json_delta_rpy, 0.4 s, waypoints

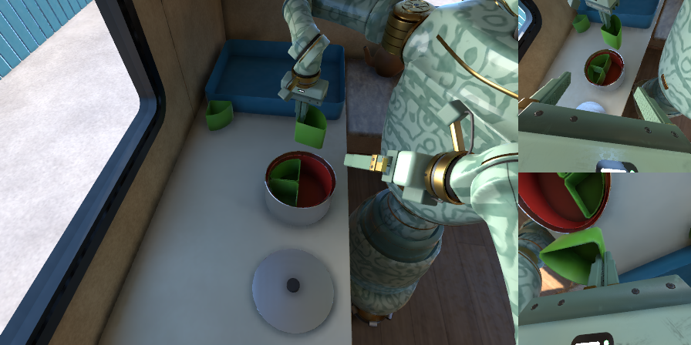R 327 -261 207, -1 -3 -100, 68 -73 1, 2. L 339 53 355, 7 -74 -67, -89 26 -38, 110. Base. Camera 635 270 756, -19 -57 -80, -93 36 -3

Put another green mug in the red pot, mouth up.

{"right": {"position": {"x": 8.0, "y": 55.2, "z": 1.4}, "rotation": {"roll": 0.1, "pitch": 0.0, "yaw": -26.1}, "grip": 0.00}, "left": {"position": {"x": 0.0, "y": 0.1, "z": 0.0}}}
